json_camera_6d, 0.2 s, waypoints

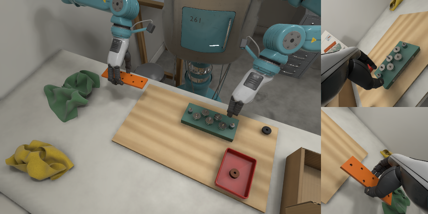R -131 -109 665, 5 56 83, -44 75 -49, 40, tips 14 19 124, 21 73 125, 4 74 126. L 230 5 574, 5 57 82, 63 -66 42, 19, tips 15 -23 124, 15 -71 125, 6 -43 74. Base. Camera 592, -5 -56 -83
{"right": {"position": [-0.131, -0.109, 0.665], "rotation": [0.896, 0.341, -0.283, -0.441, 0.754, -0.486], "gripper": 0.040, "thumb": [0.014, 0.019, 0.124], "index": [0.021, 0.073, 0.125], "middle": [0.004, 0.074, 0.126]}, "left": {"position": [0.230, 0.005, 0.574], "rotation": [-0.776, -0.498, 0.387, 0.629, -0.657, 0.416], "gripper": 0.019, "thumb": [0.015, -0.023, 0.124], "index": [0.015, -0.071, 0.125], "middle": [0.006, -0.043, 0.074]}, "base": [0.000, 0.000, 0.000]}

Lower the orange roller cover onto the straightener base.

{"right": {"position": [-0.080, -0.090, 0.648], "rotation": [0.897, 0.340, -0.284, -0.440, 0.755, -0.487], "gripper": 0.025, "thumb": [0.015, 0.039, 0.120], "index": [0.020, 0.060, 0.122], "middle": [0.004, 0.067, 0.124]}, "left": {"position": [0.278, 0.017, 0.566], "rotation": [-0.687, -0.579, 0.438, 0.725, -0.586, 0.362], "gripper": 0.019, "thumb": [0.015, -0.023, 0.124], "index": [0.015, -0.071, 0.125], "middle": [0.006, -0.044, 0.074]}, "base": [0.000, 0.000, 0.000]}
